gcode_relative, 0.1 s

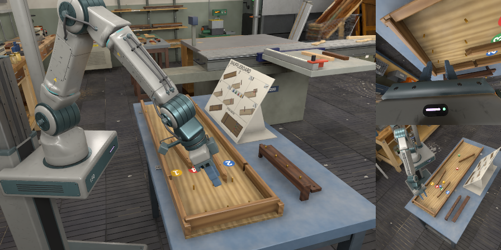R 591 -178 961, 43 4 -90, -11 99 0, 32. Base. Camera 588 -822 1419, -10 90 -42, 100 9 -3

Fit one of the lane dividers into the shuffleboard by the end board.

G91 G1 X-9.7 Y18.6 Z-1.7 A0.3 B0.2 C-4.8 S31.6
